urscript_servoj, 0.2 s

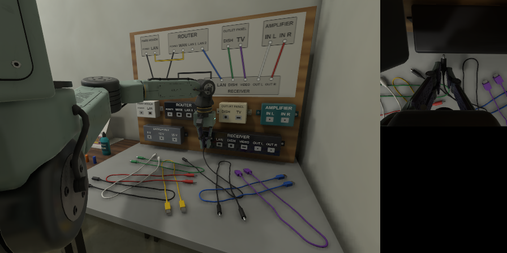R joints -38 102 92 79 -98 -85 -42, 848 -20 863, 12 0 -99, 1 -100 0, 11. Torso joints 609. Base. Camera 154 -213 1130, 90 35 -25, 35 -94 -2
servoj([-0.6662, 1.7782, 1.6102, 1.3874, -1.7024, -1.4810, -0.7308])
rq_move(232)
set_torso([0.609])
set_base([0.000, 0.000, 0.0000])

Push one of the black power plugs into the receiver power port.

servoj([-0.6519, 1.7733, 1.6114, 1.3611, -1.6989, -1.4831, -0.7154])
rq_move(252)
set_base([0.000, 0.000, -0.0001])
